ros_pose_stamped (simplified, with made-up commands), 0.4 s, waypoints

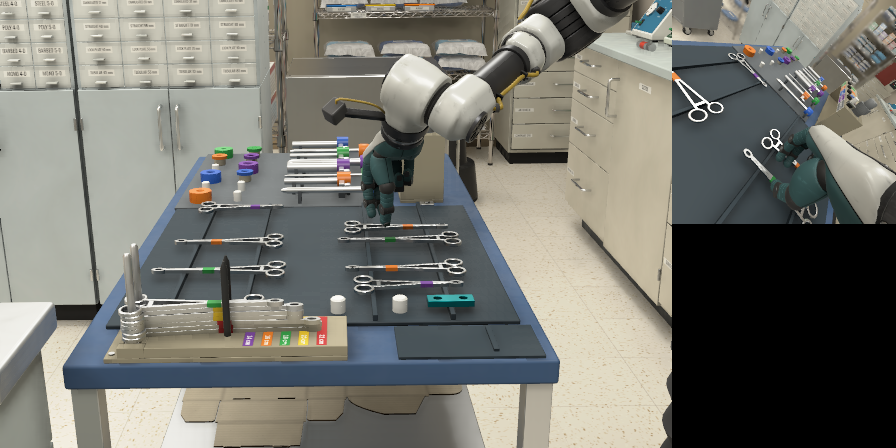R 251 -548 59, 0 0 -100, -34 -94 0, 24, tips 14 27 124, 24 67 125, 7 66 125, -10 40 66, -21 39 59. Base. Camera 938 430 426, -50 -81 -31, -85 53 -1
pose: {position: {x: 0.2508, y: -0.5477, z: 0.0586}, orientation: {x: 0.985, y: -0.172, z: -0.002, w: 0.000}}
gripper: {position: 0.0243}
thumb: {thumb_x: 0.0145, thumb_y: 0.0272, thumb_z: 0.1243}
index: {index_x: 0.0240, index_y: 0.0667, index_z: 0.1252}
middle: {middle_x: 0.0067, middle_y: 0.0664, middle_z: 0.1253}
ring: {ring_x: -0.0097, ring_y: 0.0404, ring_z: 0.0658}
little: {little_x: -0.0214, little_y: 0.0389, little_z: 0.0594}
base: {forward: 0.0000, left: 0.0000, turn_left: 0.000}

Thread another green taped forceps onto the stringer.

pose: {position: {x: 0.2532, y: -0.5474, z: 0.0579}, orientation: {x: 0.985, y: -0.172, z: -0.003, w: 0.001}}
thumb: {thumb_x: 0.0145, thumb_y: 0.0273, thumb_z: 0.1243}
index: {index_x: 0.0238, index_y: 0.0673, index_z: 0.1249}
ring: {ring_x: -0.0097, ring_y: 0.0404, ring_z: 0.0659}
little: {little_x: -0.0215, little_y: 0.0389, little_z: 0.0597}
base: {forward: 0.0447, left: 0.0512, turn_left: -0.129}
